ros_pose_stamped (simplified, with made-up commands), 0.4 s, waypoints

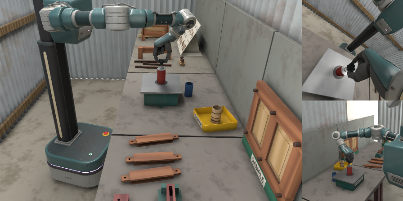R 544 -35 206, 0 1 -100, -99 -15 0, 13, tips 15 27 124, 15 66 125, 7 45 64, -10 43 57, -22 41 52. Base. Camera 826 -1179 634, -24 84 -48, 96 29 1
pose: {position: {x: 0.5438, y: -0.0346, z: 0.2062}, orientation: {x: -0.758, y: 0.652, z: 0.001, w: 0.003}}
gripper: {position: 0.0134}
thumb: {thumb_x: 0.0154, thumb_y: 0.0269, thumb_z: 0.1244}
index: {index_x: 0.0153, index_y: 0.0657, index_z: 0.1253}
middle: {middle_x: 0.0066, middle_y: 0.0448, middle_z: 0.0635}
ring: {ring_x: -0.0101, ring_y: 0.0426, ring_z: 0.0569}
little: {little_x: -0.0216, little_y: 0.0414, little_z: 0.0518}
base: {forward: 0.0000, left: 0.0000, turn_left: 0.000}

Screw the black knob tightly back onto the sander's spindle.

pose: {position: {x: 0.5444, y: -0.0348, z: 0.2042}, orientation: {x: -0.757, y: 0.653, z: 0.001, w: 0.003}}
gripper: {position: 0.0000}
thumb: {thumb_x: 0.0161, thumb_y: 0.0334, thumb_z: 0.1231}
index: {index_x: 0.0159, index_y: 0.0594, index_z: 0.1241}
middle: {middle_x: 0.0066, middle_y: 0.0448, middle_z: 0.0633}
ring: {ring_x: -0.0102, ring_y: 0.0428, ring_z: 0.0574}
little: {little_x: -0.0210, little_y: 0.0410, little_z: 0.0523}
